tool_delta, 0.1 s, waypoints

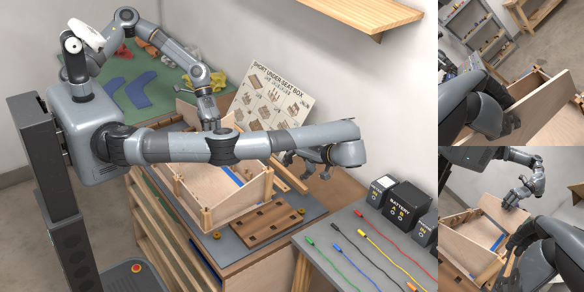R 247 895 1008, -20 95 24, -64 -31 70, 46, tips 17 16 123, 26 78 125, 6 78 125, -13 40 66. L -37 935 1241, 2 100 -4, -39 4 92, 0, tips 17 -39 123, 24 -56 124, 6 -53 124, -13 -50 120. Base. Camera 1196, 0 62 78, 100 -1 0

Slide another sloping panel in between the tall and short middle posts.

R500500500500501499501t500500500i500500500m500499500r500500500 L499501523499500501501t504470486i499516493m500512493r500503499 B500500500
